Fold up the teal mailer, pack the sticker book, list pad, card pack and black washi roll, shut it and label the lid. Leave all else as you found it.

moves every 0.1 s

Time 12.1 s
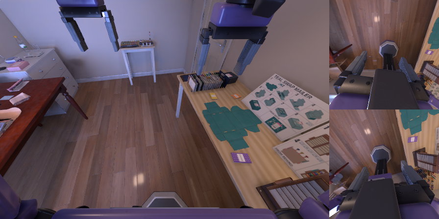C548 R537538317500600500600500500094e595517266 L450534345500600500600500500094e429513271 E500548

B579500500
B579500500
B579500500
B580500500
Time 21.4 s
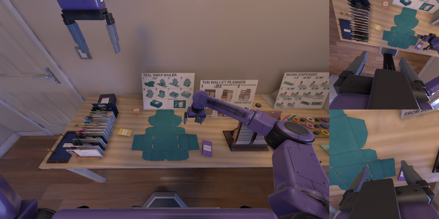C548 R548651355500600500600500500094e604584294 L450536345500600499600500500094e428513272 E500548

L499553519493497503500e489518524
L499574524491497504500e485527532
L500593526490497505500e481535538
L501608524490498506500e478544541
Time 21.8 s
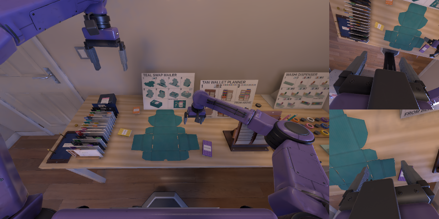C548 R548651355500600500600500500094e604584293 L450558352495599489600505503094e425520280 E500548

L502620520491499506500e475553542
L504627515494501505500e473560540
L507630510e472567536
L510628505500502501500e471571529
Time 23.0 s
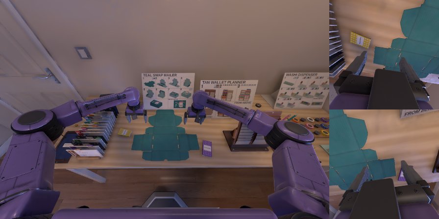C548 R548651355500600500600500500094e604585293 L459648355498600497600502501094e404574297 E500548

L504517498
hold
hold
hold
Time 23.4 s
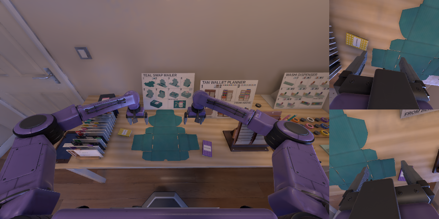C548 R548651355500600500600500500094e604585293 L459651355500600500600500500094e402578296 E500548

hold
hold
R494505495 L501512500500500500460
R486510489 L502524500500500500460
R475519480 L504540501500500500460
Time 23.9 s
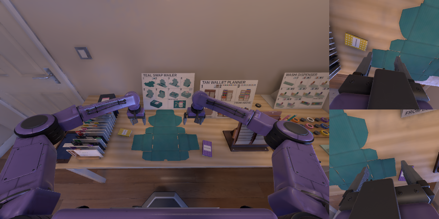C548 R547652354500600500600500500094e604585294 L460653355500600500600500500054e402579297 E500548

R466526474e491512504 L505548502501500500460e511524504
R457533467e487516506 L505549502501500500460e512526503
R452536463e482520507 L505545501
R453535463 L504537501
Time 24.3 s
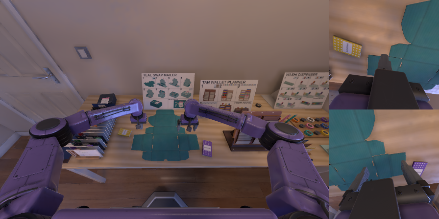C548 R536660345500600500600500500094e601588295 L461667355500600500600500500000e406586298 E500548

R457532466 L504531501
R465528473 L503524500
R474525479 L503519500
R483523487 L502515500
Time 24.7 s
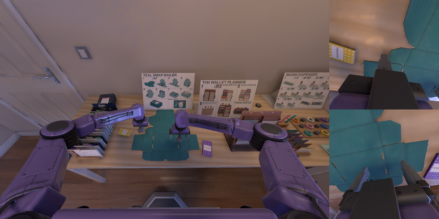C548 R524670337500600500600500500094e595593297 L462676355500600500600500500000e409590298 E500548

R491521492e492513500 L502511500
R496518497e496512498 L502507500
R499515498 L501504500
R500513500
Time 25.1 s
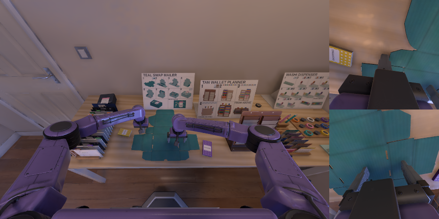C548 R522675335500600500600500500094e593596297 L463678356500600500600500500000e410591299 E500548

R500513500
R500512500
R500510501 L501502500
L505502500
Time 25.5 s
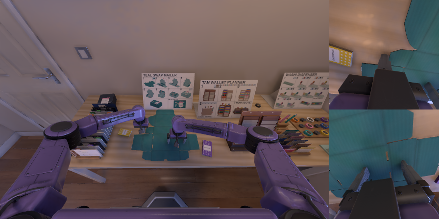C548 R521678335500600500600500500094e592598298 L463678356500600501600500500000e410591299 E500548

L509502500
L511501500
L510501501499499500500
L507499501
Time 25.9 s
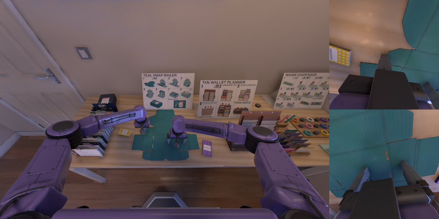C548 R522678335500600500600500500094e592598298 L464678356499600501600501501000e411591300 E500548

L507497501
L507493501e499499500
L508489501e497497499
L510485501500500494500e492497497
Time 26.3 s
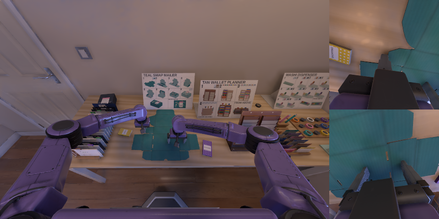C548 R522678335500600500600500500094e593597298 L465677356498600501600502501000e412590300 E500548

L512483501500501490500e489496496
L515481501500501487500e487499494
L519480501500501486500
L525481501499500484500
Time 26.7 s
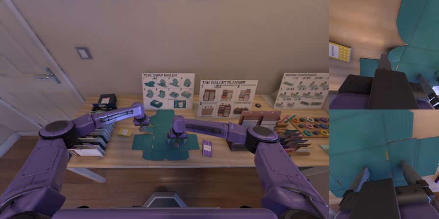C548 R522678335500600500600500500094e593598298 L467671356507600501600493501000e408590299 E500548

L529485501499500483500
L534490501499500483500
L533495503500500485500
L532500503500500486500
